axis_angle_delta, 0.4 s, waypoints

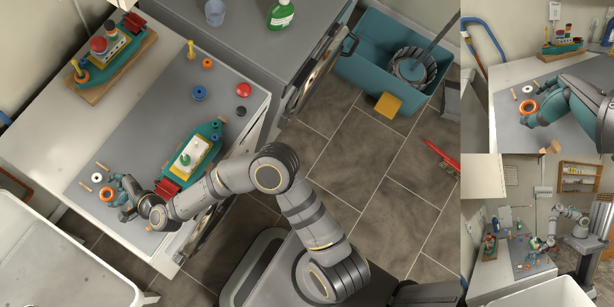R 623 126 36, 57 49 -67, 65 -76 0, 35, tips 13 7 104, 13 72 105, 6 37 62. Base. Camera 244 220 1264, 14 -28 -95, -82 -57 5

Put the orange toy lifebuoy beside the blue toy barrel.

position: 0.8 0.7 -1.9; rotation: 0.09 -0.35 -0.93 0.3; gripper: 2.8; thumb: 0.0 0.5 0.0; index: 0.0 -0.4 0.0; middle: 0.0 0.0 -0.1
